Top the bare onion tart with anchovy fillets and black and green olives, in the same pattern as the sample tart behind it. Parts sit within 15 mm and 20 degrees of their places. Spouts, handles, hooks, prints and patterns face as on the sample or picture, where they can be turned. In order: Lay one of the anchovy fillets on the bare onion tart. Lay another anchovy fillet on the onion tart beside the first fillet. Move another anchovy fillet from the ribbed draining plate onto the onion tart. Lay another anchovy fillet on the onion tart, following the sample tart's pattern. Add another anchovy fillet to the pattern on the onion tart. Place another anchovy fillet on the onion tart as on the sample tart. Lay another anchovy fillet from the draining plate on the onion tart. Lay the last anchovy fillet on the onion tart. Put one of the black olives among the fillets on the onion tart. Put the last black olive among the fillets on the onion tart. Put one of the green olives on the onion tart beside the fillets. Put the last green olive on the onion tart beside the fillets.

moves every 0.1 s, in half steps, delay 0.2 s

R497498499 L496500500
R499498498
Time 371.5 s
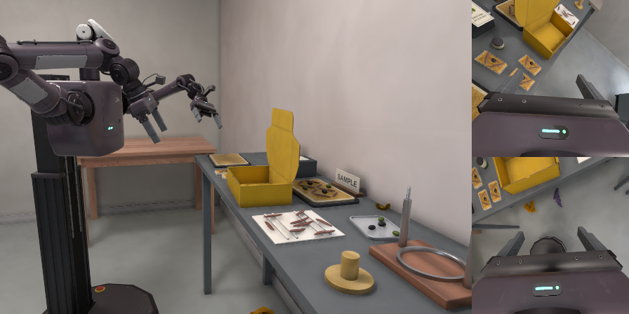C511 R439539515543589516500517401110e354485453 L472541620535562430429469437110e384519706

R504494494501500497500
R513488484 L496498502
R521480472503502497500e492498501
R531472459504504494500e487500501
R539466447504504490500e487506499
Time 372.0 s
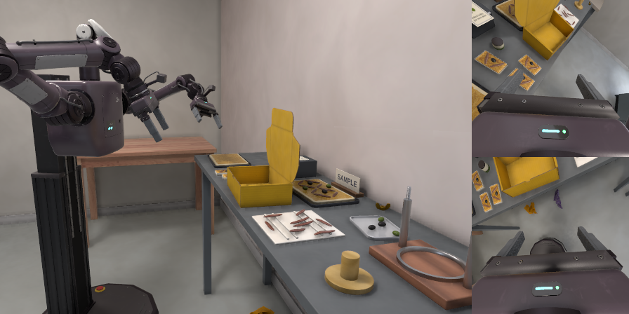C511 R441537512544589516500518402110e354485453 L472541620535562430429469437110e384520706

R543462430504504488500e487508499
R546460412504506488500e484508498
R545460393503508486500e483508501
R541462373500510485500e482512499
R533468354498512486500e481514497
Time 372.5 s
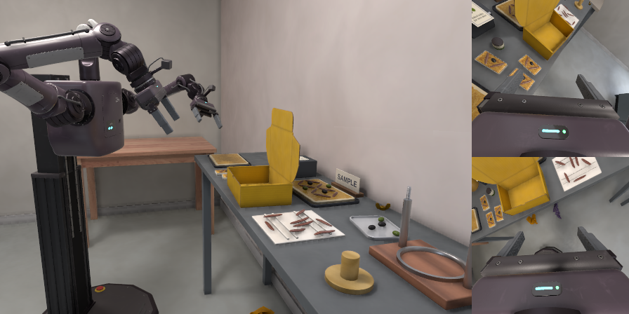C511 R453527493553583518498522403110e350487452 L472541620535562430429469437110e384519706

R522476337497514486500e481516497
R505486323494514485500e480518498
R488498314491516489500e479522496
R469512309489516489500e483522496
R452526310488518492500e483524496
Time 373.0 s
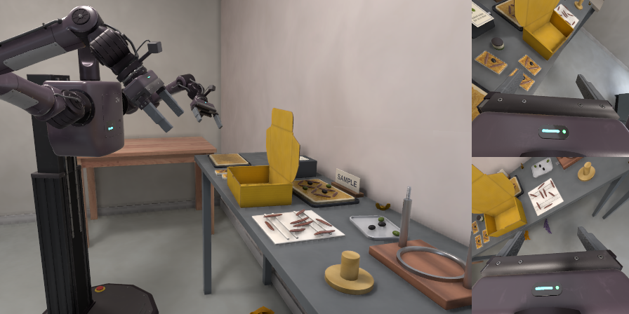C511 R460521449565575509490521403110e344492451 L472541620535562430429469437110e385520706

R435536317488518496500e487528495
R420548327486518502500e491526495
R409558343484516504500e490524496 Le498498501
R403560358485514506500e490522497
R397562376486514508500e494522496
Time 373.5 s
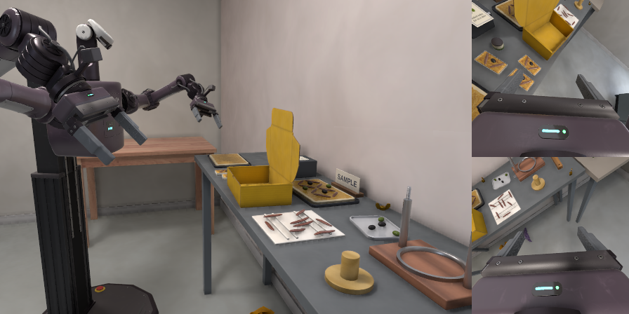C511 R443531399568573491475511404110e339499450 L472541620535562430428469437110e385520706

R398562395487512510500e496524495
R405558416489510511500e497520497
R412552434491508510500e496514500
R423542450493508509500e497512499 Le500500500
R436530461493506509500e499512498
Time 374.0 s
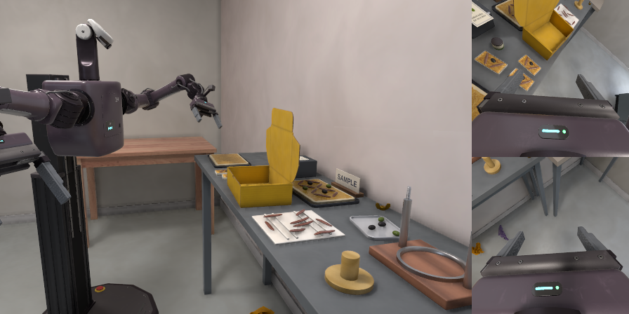C511 R417549368560576476465498406110e337505449 L472541619535562430429469437110e384520706

R453522474494504507500e501508497
R471514486498502505500e502504499 Le500500500
R488504496
hold
hold
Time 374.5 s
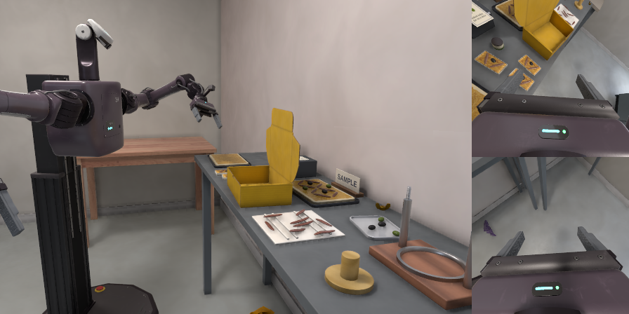C511 R404556360554579471462492408110e337507449 L472541620535562430429470437110e384519706

hold
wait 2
R497498503
R496496506
hold
hold
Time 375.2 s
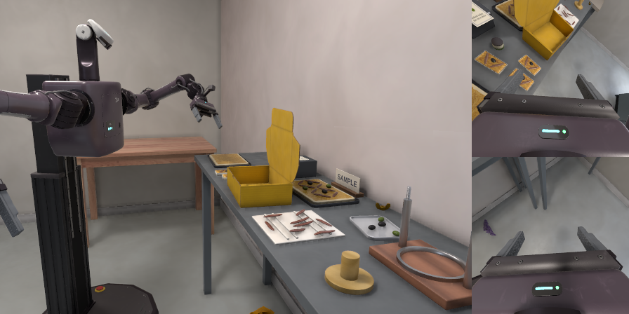C511 R404556360554579471462492408110e337507449 L472541620535562430429469437110e384519706

hold
B500500501
B503501508
B507503520
B512505532
B515507543
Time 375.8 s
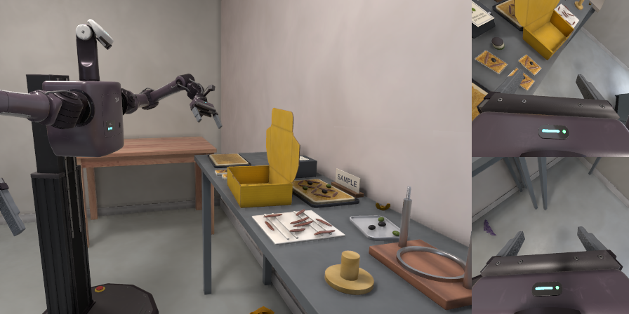C511 R405556360555579471463492407110e338507449 L471541621536562430429470436110e384519706

B519509552
B522510561
B523511567
B524512572
B526513574
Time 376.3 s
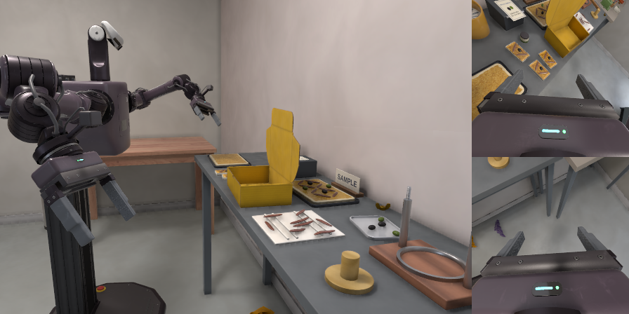C511 R452556378559579481480492402110e370507453 L471541646548562438441469425110e370519714

B526513575
B525512574
B524511570
B523511564
B520510557
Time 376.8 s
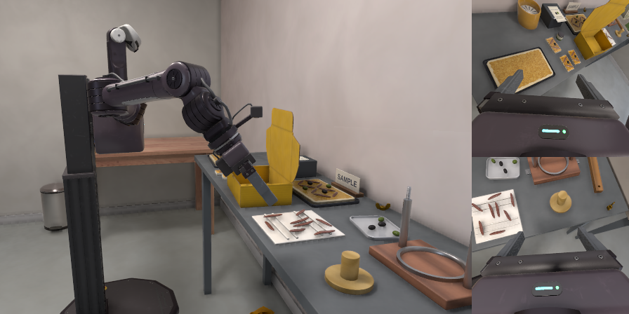C511 R519556422561579499509491401110e418507471 L462541684563562454465469411110e344519721

B517508549
R496496500 B514506539
B510504528
B505502516
hold
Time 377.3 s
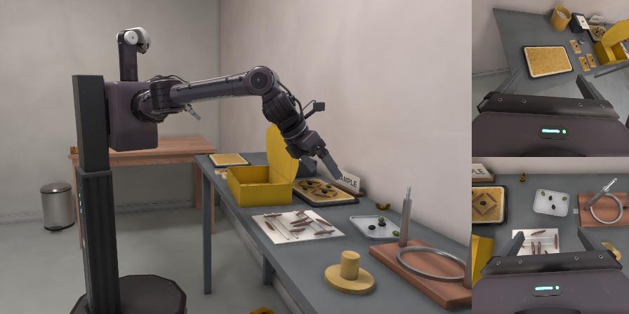C511 R558556466560579511529491405110e450507492 L447541710572562468484469406110e325519721

hold
hold
hold
hold
hold
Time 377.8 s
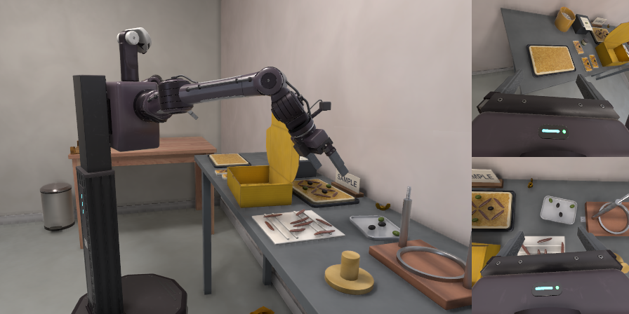C511 R562556471560579513532492405110e453507495 L445541712572562470487470406110e323519721

hold
hold
R492508492502500499460
R489522485503502497460
R486538476506502493460
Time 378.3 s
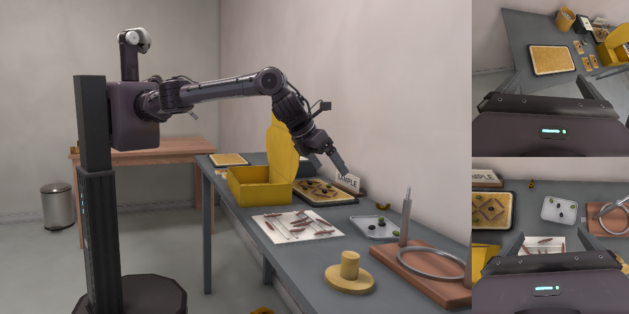C511 R563556472560579513532491406110e454507495 L445541713572562470487469406110e323519721

R480552467508504492500
R475566456511504491500
R473574451511504489460
R475568456509506490460
R481556469506504493460
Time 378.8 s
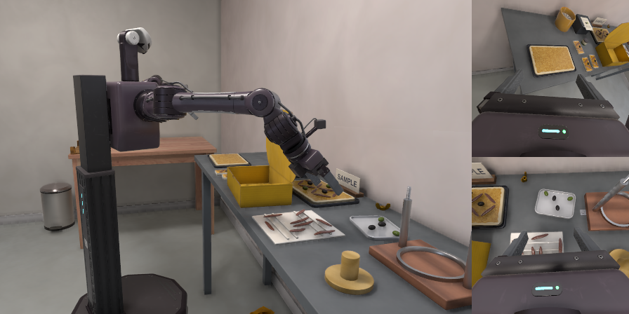C511 R559569464565574517529496404087e449512493 L445541713572562470487469406110e323519721

R487538484503502497460
R493524494502502499468
R497512497
R497504499
hold
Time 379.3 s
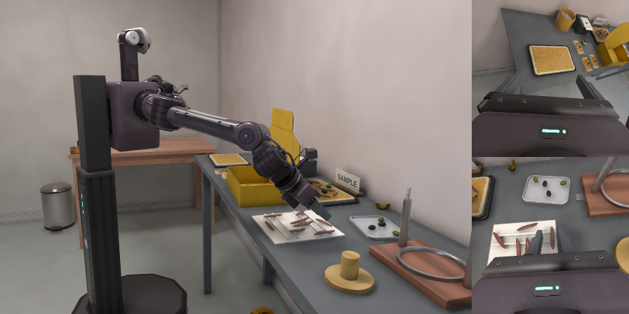C511 R555583456569570519526500403024e447519492 L445541713572562470487469406110e323519721

hold
hold
R505514502
R512530502
R512534502
R505532502
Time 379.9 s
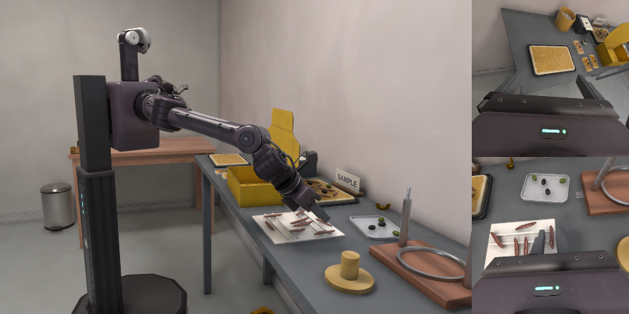C511 R555585456569570518526500403021e449520493 L445541713572562470487469406110e323519721

R501522502
R496512500499500498500
hold
hold
hold
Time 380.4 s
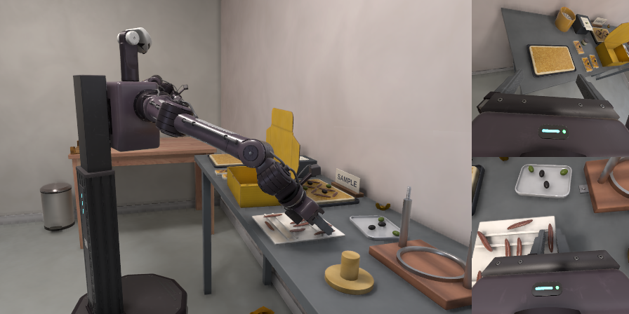C511 R558593456569570519526500403021e452523494 L445541713572562470487469406110e323519721

R498498501500500500488
hold
hold
hold
hold
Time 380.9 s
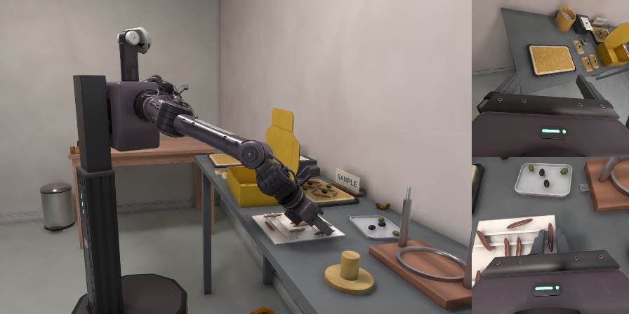C511 R557593456569570519526500403017e452523494 L445541713572562470487469406110e323519721

hold
hold
hold
R498484501
R496468502
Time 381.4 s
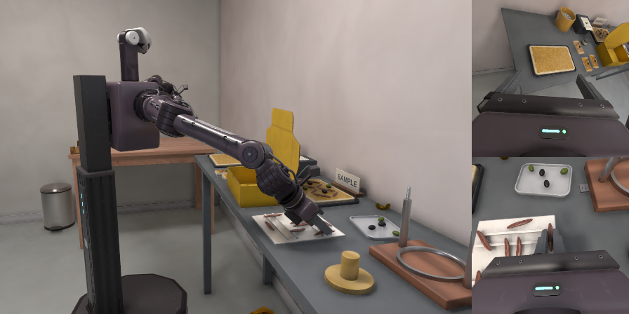C511 R557593456569570519526500403010e452523494 L445541713572562470487469406110e323519721

R489450511500496500500e485486495
R482436525500492500500
R471436551500484500500
R461442572500476500500
R453452586500470500500
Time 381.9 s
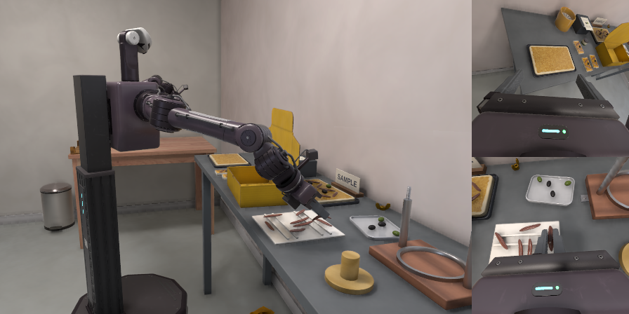C511 R555582460569570521530500405010e447520492 L445541713572562470487469406110e323519721

R449466592501468502500e451484492
R450474594501470502500e455492495
R453476597502470499500e458496498
R454480599502470499500
R455482601501472502500
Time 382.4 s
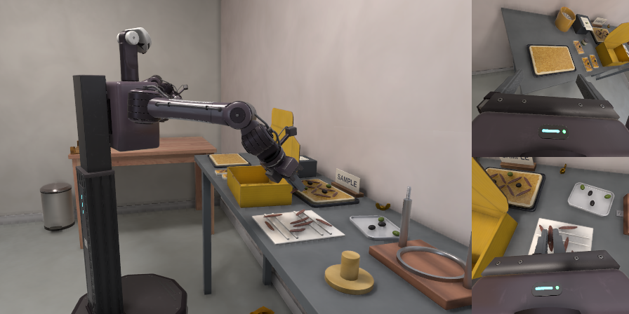C511 R543571484560570538555499416010e432514490 L445541713572562470487470406110e323519721

R458484602501474502500
R460486603500474500500e479502502
R462488602500474500500e485508500
R464490601503476501500
R466490602503480501500
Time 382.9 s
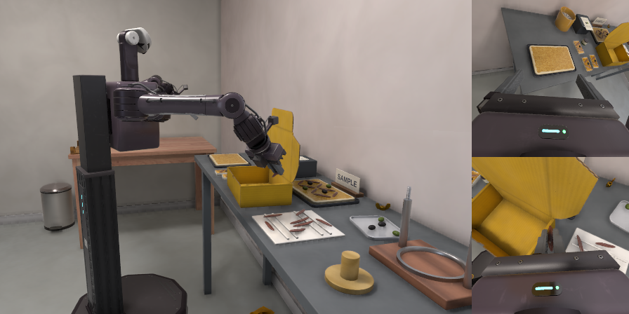C511 R531567512548571552574499433010e423513489 L445541713572562470487469406110e323519721

R469492604500480500500
R469496604500480500500e506508500
R471498603500482500500e513516499
R474498604500484500500
R475498603500486500500
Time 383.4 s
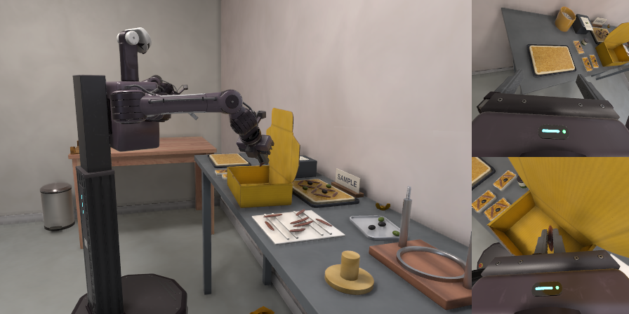C511 R523565541536571560586500449010e421514489 L445541713572562470487469406110e323519721

R477500602501488502500
R478502604501488502500e546510503
R480504603500490500500e552512505
R482506603500492500500e560506508
R480508603500492500500e568504507
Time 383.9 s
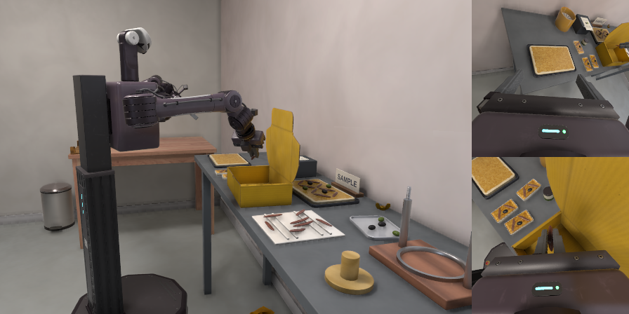C511 R517566571528572564592500460010e430517489 L445541713572562470487469406110e323519721

R480506603500494500500e575504514
R482506603500496500500e583502522
R484508602500496500500e590502530
R484510602
R484510604
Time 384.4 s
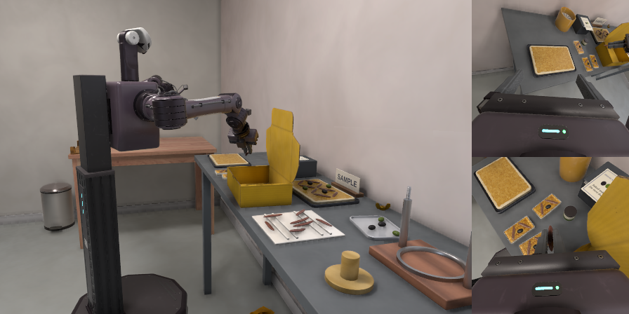C511 R512568600524572565594500465010e449518493 L445541713572562470487469406110e323519721

R484510602
R484510602499502498500
R484510602497504499500
R484510602500506500500
R482512603500506500500
